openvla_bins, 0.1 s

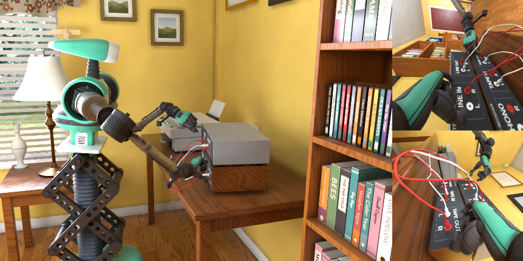R 48 202 1559, 73 46 51, -14 -63 77, 18, tips 17 24 106, 17 70 108, 7 43 74, -10 40 66, -21 39 59. L -1 6 1776, 75 64 15, -20 1 98, 37, tips 16 -11 115, 15 -82 116, 6 -43 74, -10 -40 66, -22 -39 60. Base. Camera 1380, 0 -98 -22

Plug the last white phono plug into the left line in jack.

121 125 119 130 133 126 48 128 128 128 128 128 128 128 128 128 128 128 128 128 128 128 120 128 141 129 115 124 62 128 123 127 128 131 128 128 128 128 128 128 128 128 128 128 128 128 128
